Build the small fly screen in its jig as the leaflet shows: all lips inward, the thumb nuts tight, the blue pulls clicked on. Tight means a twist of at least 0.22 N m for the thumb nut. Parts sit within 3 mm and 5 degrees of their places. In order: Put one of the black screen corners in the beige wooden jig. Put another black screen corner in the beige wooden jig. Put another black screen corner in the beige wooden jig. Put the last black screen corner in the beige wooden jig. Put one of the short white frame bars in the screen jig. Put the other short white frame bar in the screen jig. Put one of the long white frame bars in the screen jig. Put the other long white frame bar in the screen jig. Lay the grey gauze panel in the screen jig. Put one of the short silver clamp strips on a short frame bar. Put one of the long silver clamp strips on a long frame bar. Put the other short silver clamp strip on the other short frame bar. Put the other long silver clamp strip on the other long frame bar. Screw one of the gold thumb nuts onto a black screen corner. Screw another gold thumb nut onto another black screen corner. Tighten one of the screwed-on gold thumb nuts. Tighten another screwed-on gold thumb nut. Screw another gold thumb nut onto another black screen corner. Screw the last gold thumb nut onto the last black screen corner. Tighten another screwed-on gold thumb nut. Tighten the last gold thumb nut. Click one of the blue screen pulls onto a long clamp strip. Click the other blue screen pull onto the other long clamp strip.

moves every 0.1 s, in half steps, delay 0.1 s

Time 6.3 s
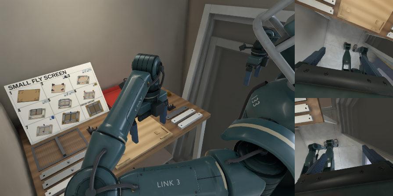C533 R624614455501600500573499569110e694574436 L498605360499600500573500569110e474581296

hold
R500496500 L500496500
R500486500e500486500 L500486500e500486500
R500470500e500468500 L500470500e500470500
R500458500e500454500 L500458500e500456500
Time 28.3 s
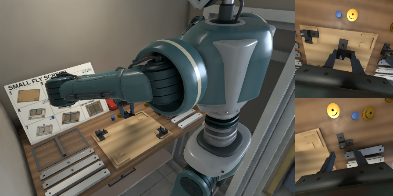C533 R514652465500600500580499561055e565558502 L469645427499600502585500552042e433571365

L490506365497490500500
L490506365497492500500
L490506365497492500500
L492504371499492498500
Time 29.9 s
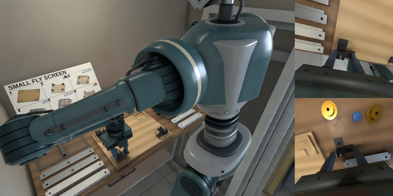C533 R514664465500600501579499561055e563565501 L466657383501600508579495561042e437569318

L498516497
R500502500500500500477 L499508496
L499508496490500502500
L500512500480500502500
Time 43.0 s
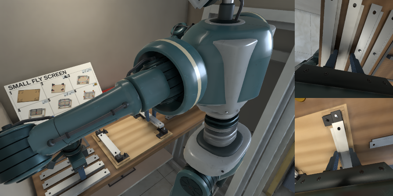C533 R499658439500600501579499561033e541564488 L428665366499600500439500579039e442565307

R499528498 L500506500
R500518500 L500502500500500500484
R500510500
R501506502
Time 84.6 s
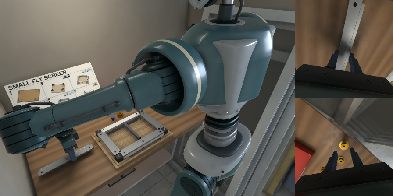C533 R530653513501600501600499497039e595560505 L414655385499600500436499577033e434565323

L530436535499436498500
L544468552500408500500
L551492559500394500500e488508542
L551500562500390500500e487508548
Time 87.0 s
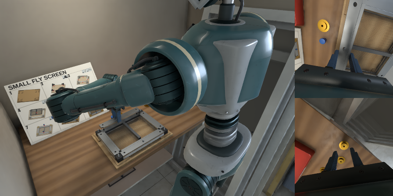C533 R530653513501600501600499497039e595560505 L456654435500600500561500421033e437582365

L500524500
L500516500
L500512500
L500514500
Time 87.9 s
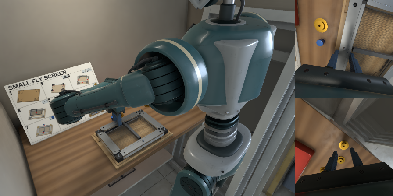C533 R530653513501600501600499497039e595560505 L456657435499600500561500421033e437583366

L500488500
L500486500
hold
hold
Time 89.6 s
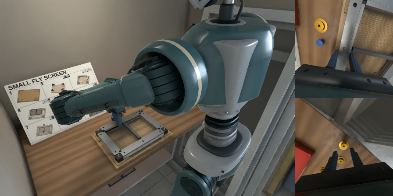C533 R530653513501600501600499497039e595560505 L456656435499600500561501421033e437583365

hold
hold
hold
L497504500
L497508500
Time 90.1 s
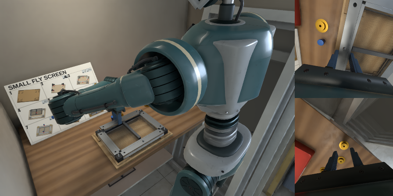C533 R530653513501600501600499497039e595560505 L456656435499600500561501421033e437583365

L499512498
L500512500
L500512500
L500514500
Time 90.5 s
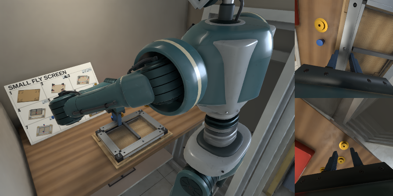C533 R530652513501600501600499497039e595560505 L455657435499600500561501421033e437584365

hold
hold
L500500500
L502488499
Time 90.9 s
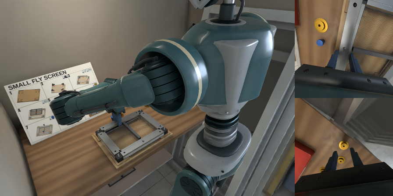C533 R530653513501600501600499497039e595560505 L455657435499600500561501421033e437584365

L501488502
hold
L500498500
L500498500
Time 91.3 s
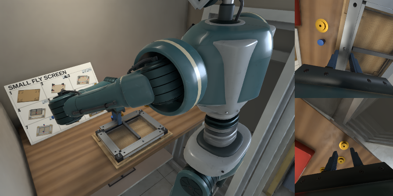C533 R530653513501600501600499497039e595560505 L456656435499600500561501421033e437583365

hold
L503504500
L503508500502500499500
L501512502
L500512500
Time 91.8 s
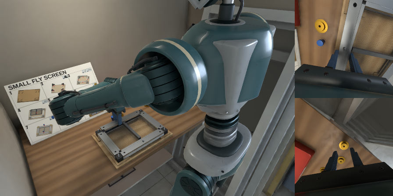C533 R530653513501600501600499497039e595560505 L456657435500600501561501421033e437584365

L500512500
L500510500
hold
hold
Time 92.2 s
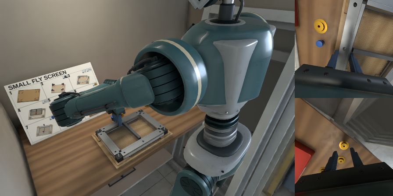C533 R530652513501600501600499497039e595560505 L456658435501600502561501421033e438584365

L500506500497500502514
L500506500497500502506
hold
hold
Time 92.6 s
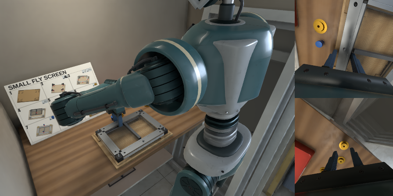C533 R530653513501600501600499497039e595560505 L456659435500600500561500421039e438585365

L500498500
L500478500
L503456505500504500500e490474502
L523452533502526499500
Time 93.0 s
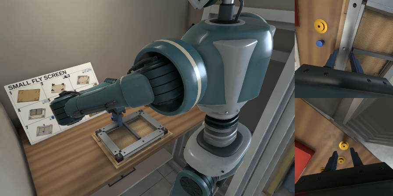C533 R530653513501600501600499497039e595560505 L456653436500600500559500419039e437582366

L548464564500554500500
L570484592500578500500
L581496607500590500500
L584504612500594500500
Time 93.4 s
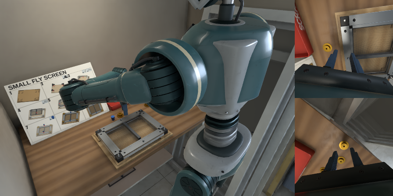C533 R530653513501600501600499497039e595560505 L469650453501600500514500401039e444581384

L585504614503596500500
L586506615503596500500
L584506612503592500500
L570504595503578500500
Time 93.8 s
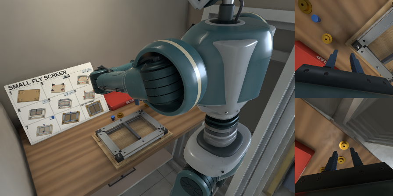C533 R530653513501600501600499497039e595560505 L488651479501600500443500418039e464580407

L550504570503558500500
L527504538501532502500
L509502513500512500500
hold
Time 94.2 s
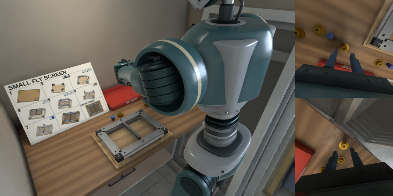C533 R530653513501600501600499497039e595560505 L493652486500600499427500432039e478579415

hold
L497528500503500500500
L497554500
L499562498
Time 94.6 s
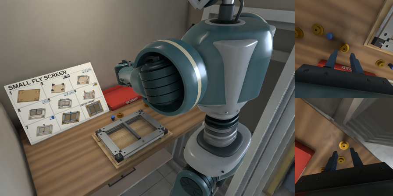C533 R530653513501600501600499497039e595560505 L493659486500600500427501432039e479582415

L500552500501498502500
L500536500
L500518500
L501506502
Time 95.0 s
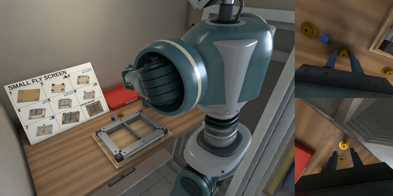C533 R530653513501600501600499497039e595560505 L493665486500600501428500431039e484585415

hold
L498500501
L497500500500500500475
hold
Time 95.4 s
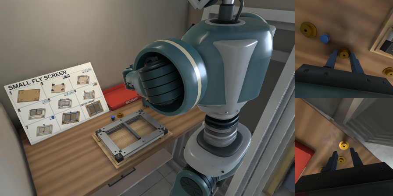C533 R530653513501600501600499497039e595560505 L493666486500600501427500431035e485585415

L500500500
hold
hold
hold
L500472500
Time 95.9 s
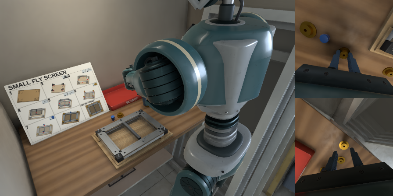C533 R530653513501600501600499497039e595560505 L493666486500600501427500431025e485585415

L499442498
L489422491500492500500
L477422475499482498500
L453444447499462498500
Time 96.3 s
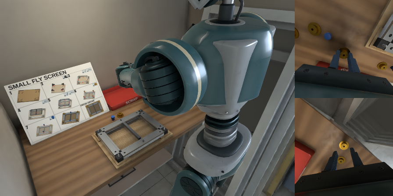C533 R530653513501600501600499497039e595560505 L492654484499600501430500428025e472579413

L431472424499444498500
L418492408499432498500
L416500405497430500500
L415506403497430500500
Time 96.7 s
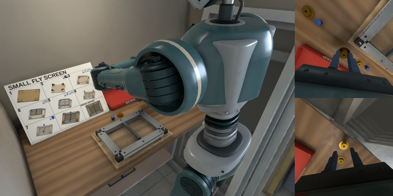C533 R530653513501600501600499497039e595560505 L478648469500600502464501407025e452578397

L413506405497428500500
L413506405500428500500
L413504405500430500500
L416504405499430498500
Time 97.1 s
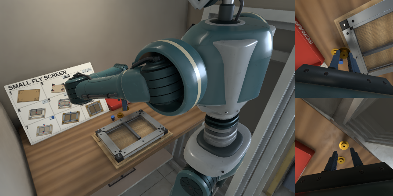C533 R530653513501600501600499497039e595560505 L460648449499600501514501401025e439578375

L416504405497430500500
L416504405498432501500
L419504410500434500500
L434504427500446500500e489486425
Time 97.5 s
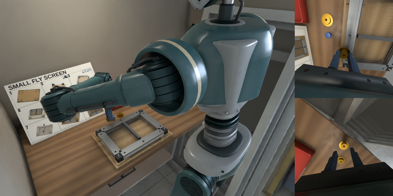C533 R530653513501600501600499497039e595560505 L443649429499600500560501420025e433577354

L451502449500460500500
L476500473500480500500
hold
hold
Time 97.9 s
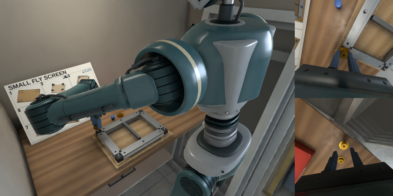C533 R530653513501600501600499497039e595560505 L434649419499600501577501437025e432576347

L500500500498500501500
hold
hold
R500526500499500498500e486506500 L500508500500500497500
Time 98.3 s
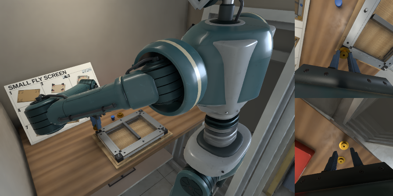C533 R530653513501600501600499497039e595560505 L434650419499600500577501437025e432576347

R500552500e477520499 L500518500
R500564500e474524498 L500520500
R500554500e483526497 L500516500
R502536499e489518498 L500512500
